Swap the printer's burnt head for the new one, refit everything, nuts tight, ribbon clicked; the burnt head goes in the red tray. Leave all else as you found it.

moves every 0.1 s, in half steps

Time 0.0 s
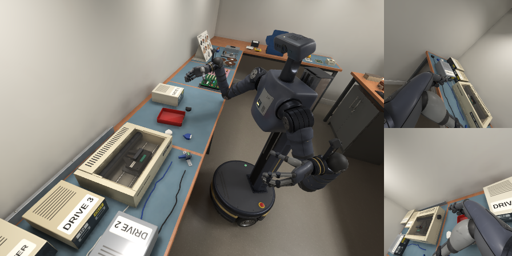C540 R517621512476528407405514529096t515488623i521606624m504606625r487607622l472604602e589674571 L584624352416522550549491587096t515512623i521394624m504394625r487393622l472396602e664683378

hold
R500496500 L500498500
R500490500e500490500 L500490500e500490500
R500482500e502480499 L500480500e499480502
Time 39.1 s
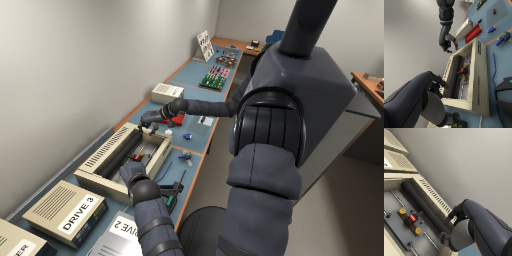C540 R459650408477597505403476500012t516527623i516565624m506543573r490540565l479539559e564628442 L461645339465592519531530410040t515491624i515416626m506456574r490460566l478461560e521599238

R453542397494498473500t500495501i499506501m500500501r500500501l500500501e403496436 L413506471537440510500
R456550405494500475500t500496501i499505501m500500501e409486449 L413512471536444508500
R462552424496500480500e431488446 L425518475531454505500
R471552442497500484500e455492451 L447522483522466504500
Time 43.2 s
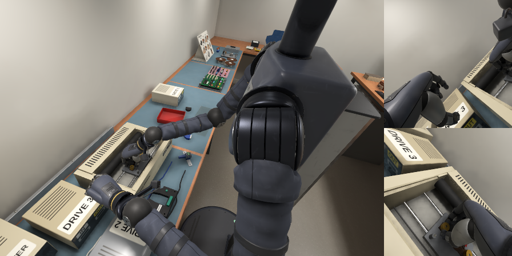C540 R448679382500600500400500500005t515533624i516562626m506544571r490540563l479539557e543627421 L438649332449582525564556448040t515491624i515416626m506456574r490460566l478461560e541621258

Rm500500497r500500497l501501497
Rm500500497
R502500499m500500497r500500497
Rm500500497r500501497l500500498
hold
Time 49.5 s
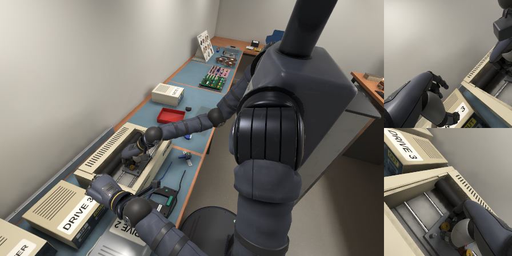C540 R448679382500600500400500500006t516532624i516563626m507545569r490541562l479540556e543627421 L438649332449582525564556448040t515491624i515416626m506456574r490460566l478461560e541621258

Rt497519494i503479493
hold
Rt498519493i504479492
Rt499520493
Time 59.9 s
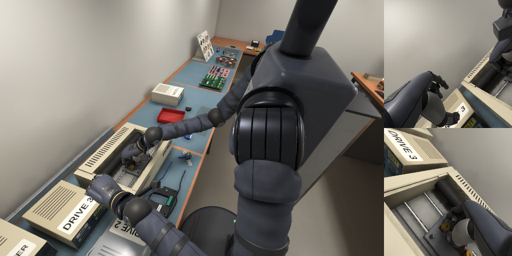C540 R448679382500600500400500500004t510534624i520561626m507545569r490541562l479540556e543627421 L438649332449582525564556448040t515491624i515416626m506456574r490460566l478461560e541621258

Rt505522495i498479492
Ri497479492
Rt497500500i503498500
Rt495498500i504501500
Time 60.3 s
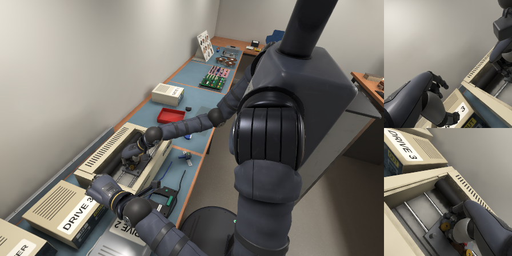C540 R448679382500600500400500501000t505538624i526558626m507545569r490541562l479540556e543627421 L438649332449582525564556448040t515491624i515416626m506456574r490460566l478461560e541621258

Rt497496500i502503500
Rt501494500i498505499
Rt508493500i492506500
Rt513493500i487506500
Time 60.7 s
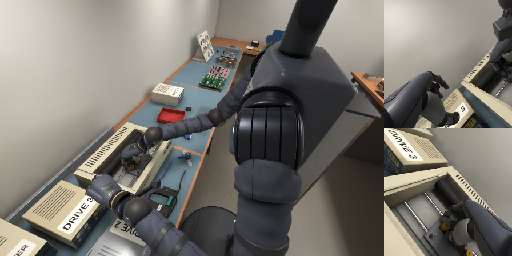C540 R448679382500600500400500500004t502534624i527561625m507545569r490541562l479540556e543627421 L438649332449582525564556448040t515491624i515416626m506456574r490460566l478461560e541621258

Rt512497500i489503500
Rt508504499i495495499
Rt504514497i500486497
Rt502520494i503479494
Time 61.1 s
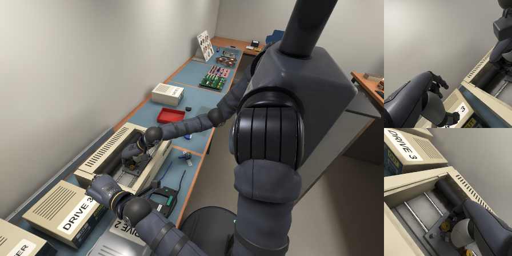C540 R448679382500600500400500500007t516532624i516564626m507545569r490541562l479540556e543627421 L438649332449582525564556448040t515491624i515416626m506456574r490460566l478461560e541621258

Rt497519494i503479493
hold
Rt498519494i503479493
Rt499520494i504479493
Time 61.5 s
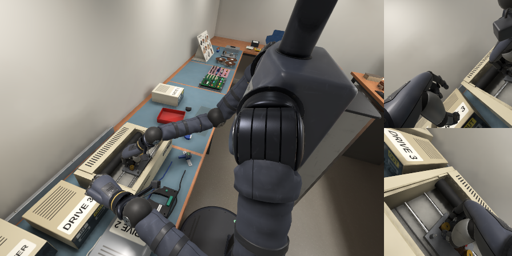C540 R448679382500600500400500500005t513533624i515562626m507545569r490541562l479540556e543627421 L438649332449582525564556448040t515491624i515416626m506456574r490460566l478461560e541621258

Rt500521494
Rt501522494
Rt502522494i502478492
Rt503522494
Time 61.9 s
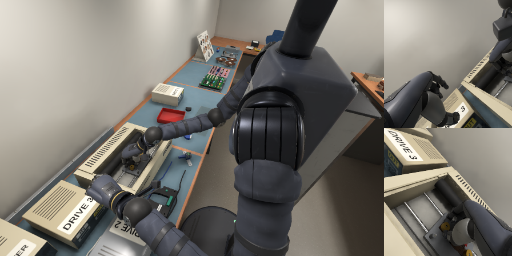C540 R448679382500600500400500500004t510535625i519562626m507545569r490541562l479540556e543627421 L438649332449582525564556448040t515491624i515416626m506456574r490460566l478461560e541621258

Rt504522494i502478493
Rt495503499i506495499
Rt494501499i507498499
Rt495498500i504500499
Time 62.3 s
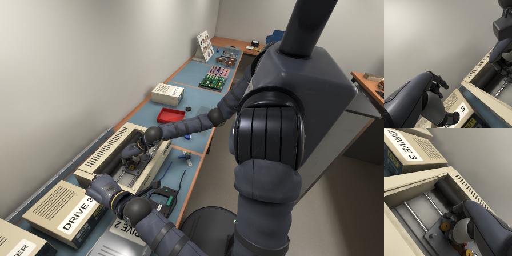C540 R448679382500600500400500501000t503537624i527559626m507545569r490541562l479540556e543627421 L438649332449582525564556448040t515491624i515416626m506456574r490460566l478461560e541621258

Rt499496500i501502499
Rt505493500i494506500
Rt512493500i489507500
Rt513494500i487505500
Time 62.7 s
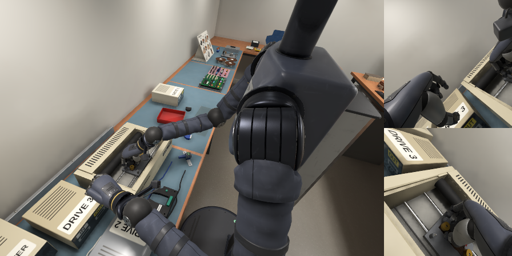C540 R448679382500600500400500500008t507531624i523564626m507545569r490541562l479540556e543627421 L438649332449582525564556448040t515491624i515416626m506456574r490460566l478461560e541621258

Rt509500500i492499500
Rt505510498i498489498
Rt502519495i502481495
Rt501520494i503479494
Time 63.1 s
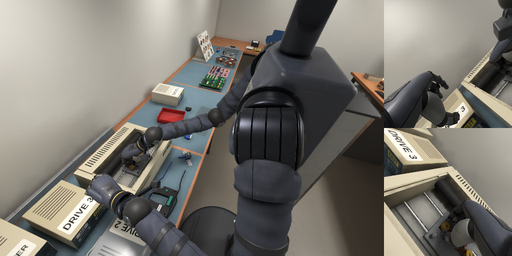C540 R448679382500600500400500500006t516532624i515563626m507545569r490541562l479540556e543627421 L438649332449582525564556448040t515491624i515416626m506456574r490460566l478461560e541621258

Rt497518494i503480493
Rt498519494i504479493
hold
Rt499520494
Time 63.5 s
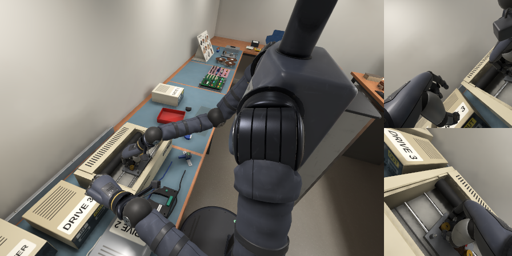C540 R448679382500600500400500500005t512534624i517562626m507545569r490541562l479540556e543627421 L438649332449582525564556448040t515491624i515416626m506456574r490460566l478461560e541621258

Rt501521494i503479492
Rt502522494
Rt503522494
Rt504522495i499479493
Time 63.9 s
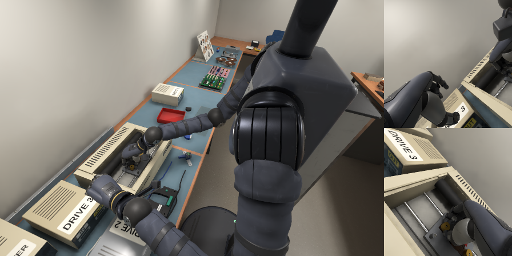C540 R448679382500600500400500500002t508536624i522561626m507545569r490541562l479540556e543627421 L438649332449582525564556448040t515491624i515416626m506456574r490460566l478461560e541621258

hold
Rt495501500i505497500
Rt494499499i506499499
Rt496497499i504501499
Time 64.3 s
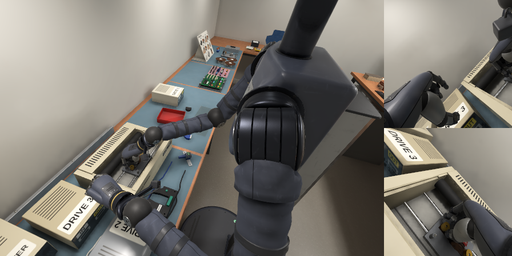C540 R448679382500600500400500501000t504537625i526559627m507545569r490541562l479540556e543627421 L438649332449582525564556448040t515491624i515416626m506456574r490460566l478461560e541621258

Rt502494499i498505499
Rt509492500i491507500
Rt514493500i488506500
Rt512497500i490502500
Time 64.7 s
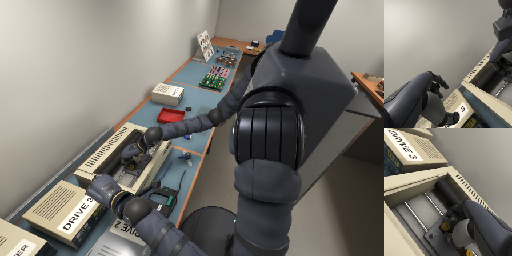C540 R448679382500600500400500500010t509530624i520566626m507545569r490541562l479540556e543627421 L438649332449582525564556448040t515491624i515416626m506456574r490460566l478461560e541621258

Rt507506499i496493499
Rt503516496i501484496
Rt501521494i503479494
Rt497518495i503479494
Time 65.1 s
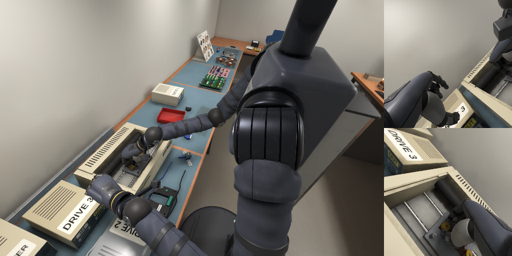C540 R448679382500600500400500500005t516533623i516563626m507545569r490541562l479540556e543627421 L438649332449582525564556448040t515491624i515416626m506456574r490460566l478461560e541621258

Rt497518494i503480493
Rt498519494i503479493
Rt499520494
Rt501521494i504479492
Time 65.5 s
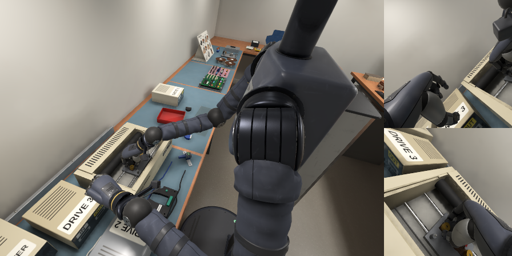C540 R448679382500600500400500500005t512534624i516562626m507545569r490541562l479540556e543627421 L438649332449582525564556448040t515491624i515416626m506456574r490460566l478461560e541621258

Rt501522494
Rt502522494i503479492
Rt504522494i499479492
Rt506521495i498479493
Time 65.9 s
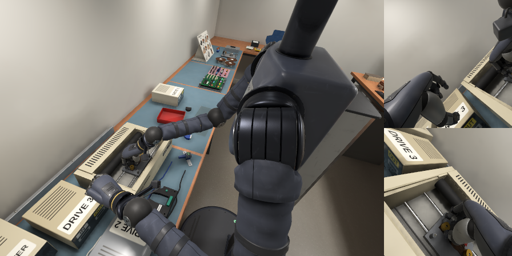C540 R448679382500600500400500500001t506537624i523560626m507545569r490541562l479540556e543627421 L438649332449582525564556448040t515491624i515416626m506456574r490460566l478461560e541621258

Rt496501500i503497500
Rt495499500i505500500
Rt496497500
Rt500495500i499504499
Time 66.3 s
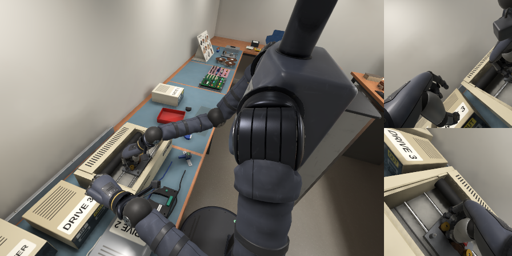C540 R448679382500600500400500501000t501537624i528559626m507545569r490541562l479540556e543627421 L438649332449582525564556448040t515491624i515416626m506456574r490460566l478461560e541621258

Rt507493500i493506499
Rt513493500i488507500
Rt514495500i489504500
Rt509502499i494497500
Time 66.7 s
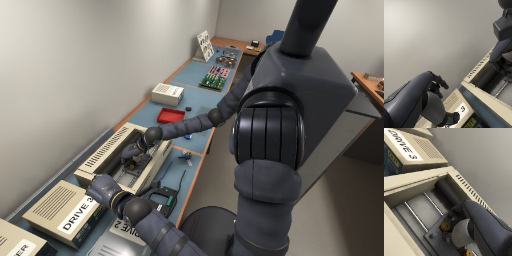C540 R448679382500600500400500500011t513529624i518566626m507545569r490541562l479540556e543627421 L438649332449582525564556448040t515491624i515416626m506456574r490460566l478461560e541621258

Rt504512497i499487497
Rt501520495i502480495
Rt497519494i503479493
hold
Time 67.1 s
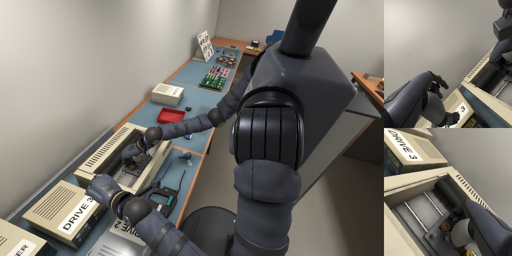C540 R448679382500600500400500500005t515533624i515562626m507545569r490541562l479540556e543627421 L438649332449582525564556448040t515491624i515416626m506456574r490460566l478461560e541621258

Rt498519494i504479493
Rt499520494
Ri504479492
Rt501522494
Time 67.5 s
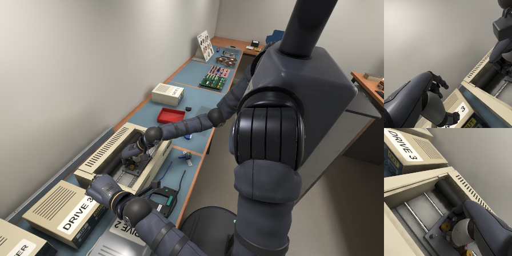C540 R448679382500600500400500500004t511534624i519562626m507545569r490541562l479540556e543627421 L438649332449582525564556448040t515491624i515416626m506456574r490460566l478461560e541621258

Rt502522494i501479492
Rt504522494i499479492
Rt506521495
Rt509516497i498483495
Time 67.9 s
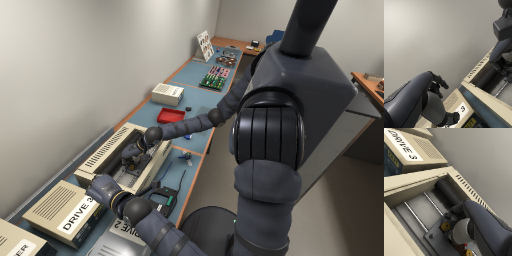C540 R448679382500600500400500501000t505538624i525559626m507545569r490541562l479540556e543627421 L438649332449582525564556448040t515491624i515416626m506456574r490460566l478461560e541621258

Rt505509499i498489497
Rt499501500i502498499
Rt495498500i504501499
Rt498496499i501503499
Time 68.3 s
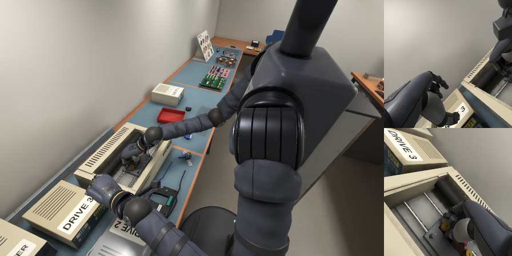C540 R448679382500600500400500501000t503537624i528558626m507545569r490541562l479540556e543627421 L438649332449582525564556448040t515491624i515416626m506456574r490460566l478461560e541621258

Rt503493500i495506500
Rt510492500i490507500
Rt512494500i488505500
Rt499501500i501499500
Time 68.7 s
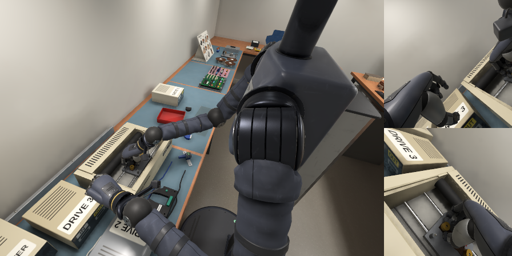C540 R448679382500600500400500500010t510530624i520566626m507545569r490541562l479540556e543627421 L438649332449582525564556448040t515491624i515416626m506456574r490460566l478461560e541621258

Rt502499500i497500500m500499504r500500502l500499501
Rt503498500i497500500m500499505l500498503
Rt507502500r500499504l500499503
Rt504507500i498496500
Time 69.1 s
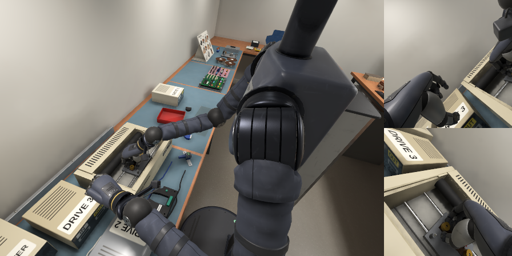C540 R448679382500600500400500500011t513529624i517565626m507544573r490541564l479539558e543627421 L438649332449582525564556448040t515491624i515416626m506456574r490460566l478461560e541621258

Rt501506500i499495500l500500501
Rt500503500i500494500
Rt501505498i501494498r500500499
Rt502512496i502488496m500500497r500500497l501501498
Rt502519493i503483493
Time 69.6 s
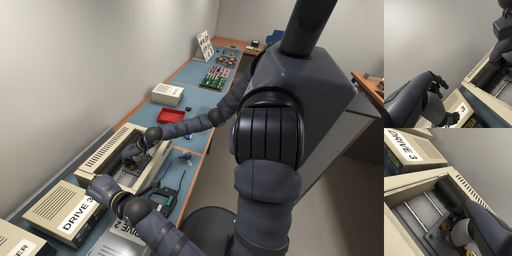C540 R448679382500600500400500500006t515533625i516563626m507544574r490540565l479539559e543627421 L438649332449582525564556448040t515491624i515416626m506456574r490460566l478461560e541621258

Rt502518494m500500497r500500497l501501497
Rt502518494i502483494m500500497r500500497
Rm500500497r500500497l500500498 L500500500
Rm500500497r500500497l500500498
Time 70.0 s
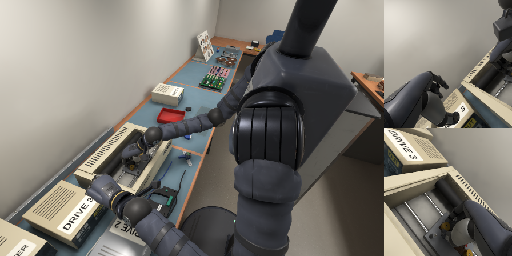C540 R448679382500600500400500500005t515534624i515563625m507544570r490540562l479540556e543627421 L438649332449582525564556448040t515491624i515416626m506456574r490460566l478461560e541621258

hold
Rm500500497r500500497l500501498
hold
hold
Rm500500497r500501498l500501498
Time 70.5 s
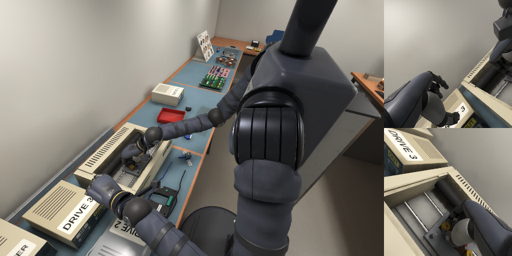C540 R448679382500600500400500500005t515534624i515563625m507544566r490540558l479541553e543627421 L438649332449582525564556448040t515491624i515416626m506456574r490460566l478461560e541621258

hold
hold
Rm500501499r499501499
hold
hold
Rr500502499l500500499
hold
hold
R501498502
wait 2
